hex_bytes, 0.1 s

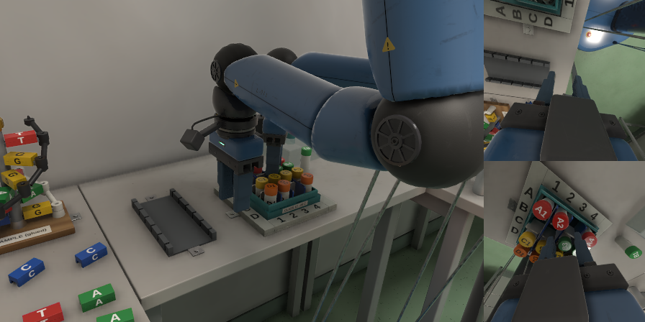R 83 373 784, 0 100 0, 20 0 98, 38. L -4 338 578, 0 100 0, 55 0 -84, 38. Base. Camera 452, 1 42 91, 100 -3 0

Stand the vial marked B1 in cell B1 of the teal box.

7EF8367A67FF7FE81D328800800800800800800998800800800
